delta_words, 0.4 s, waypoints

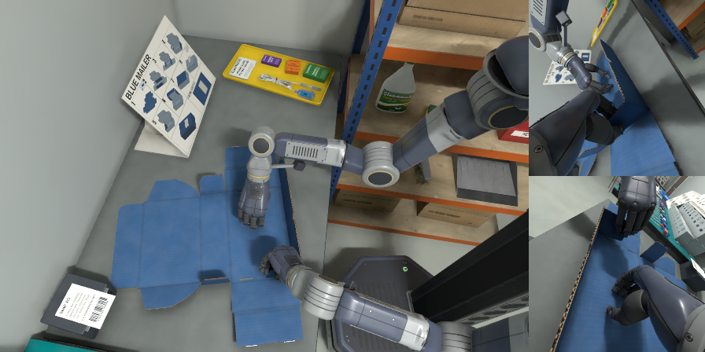R -1 942 445, 1 100 5, -19 5 -98, 27, tips 15 26 124, 21 68 125, 4 68 125, -12 68 122, -28 70 109. L 40 911 273, -37 93 -4, 14 1 -99, 0, tips 16 -38 123, 21 -51 125, 4 -52 125, -12 -46 121, -27 -50 110. Base. Camera 1760, 1 85 52, 100 -1 0

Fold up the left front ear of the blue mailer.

R left 7 up 32 away 4 tipaway 1 tipleft 1 open 13t500497500i500517501m500503500r500503500l500503500 L left 8 down 3 tipaway 0 open 4t500503500i500496500m500497500r499496500l500496500 B500500500
